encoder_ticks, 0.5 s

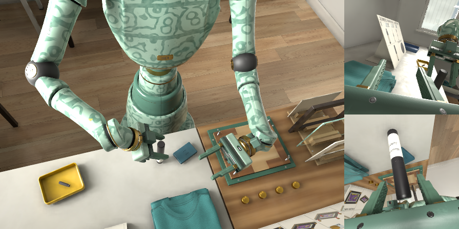R joints 51 32 -61 87 -110 73 103, 470 -51 127, -5 71 -71, -100 -5 2, 59. L joints 30 8 -8 65 123 -78 112, 569 76 172, 34 -94 0, -94 -34 1, 60. Torso joints 376. Base. Camera 817 -126 945, -49 13 -86, 15 99 7
2627,2415,1357,3042,801,2876,3218,59,2392,2142,1959,2785,3450,1155,3319,60,376,0,0,2048

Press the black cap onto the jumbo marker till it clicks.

2683,2519,1394,3119,856,2964,3201,70,2392,2142,1959,2785,3450,1155,3319,60,376,0,0,2048
